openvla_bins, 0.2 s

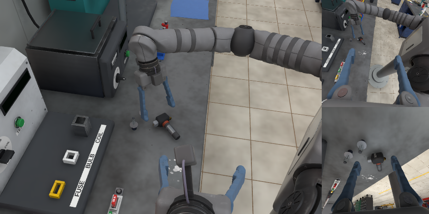R -9 8 1060, 17 83 53, 81 -42 40, 98. L 72 116 554, 20 -22 95, 98 10 -18, 124. Camera 861, 2 -67 -74

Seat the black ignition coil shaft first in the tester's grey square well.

130 140 136 129 128 128 179 128 128 128 128 128 128 255
